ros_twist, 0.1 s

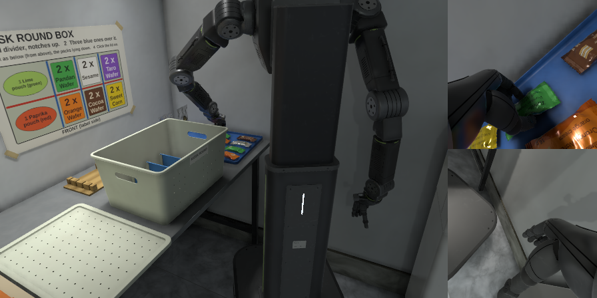R -39 -269 572, -21 0 -98, 98 0 -21, 81, tips 13 -10 103, 18 89 104, 3 90 105, -11 90 102, -24 88 86. L 503 249 739, 0 0 -100, -87 48 0, 13, tips 13 -22 104, 13 -58 105, 5 -37 57, -8 -35 52, -18 -33 47. Base. Camera -981 261 1317, 91 -1 -41, -3 -100 -3

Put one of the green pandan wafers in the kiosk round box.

right_twist: {linear: {x: 0.000, y: 0.000, z: 0.000}, angular: {x: 0.00, y: 0.00, z: 0.00}}
right_gripper: {position: 0.081}
right_thumb: {thumb_x: 0.000, thumb_y: 0.000, thumb_z: 0.000}
right_index: {index_x: 0.000, index_y: 0.000, index_z: 0.000}
right_middle: {middle_x: 0.000, middle_y: 0.000, middle_z: 0.000}
right_ring: {ring_x: 0.000, ring_y: 0.000, ring_z: 0.000}
right_little: {little_x: 0.000, little_y: 0.000, little_z: 0.000}
left_twist: {linear: {x: -0.002, y: 0.000, z: 0.144}, angular: {x: 0.00, y: 0.00, z: 0.00}}
left_gripper: {position: 0.010}
left_thumb: {thumb_x: -0.003, thumb_y: -0.011, thumb_z: 0.005}
left_index: {index_x: 0.000, index_y: 0.000, index_z: 0.000}
left_middle: {middle_x: 0.000, middle_y: 0.000, middle_z: 0.000}
left_ring: {ring_x: 0.000, ring_y: 0.000, ring_z: 0.000}
left_little: {little_x: 0.000, little_y: 0.000, little_z: 0.000}
cmd_vel: {linear: {x: 0.000, y: 0.000}, angular: {z: 0.00}}
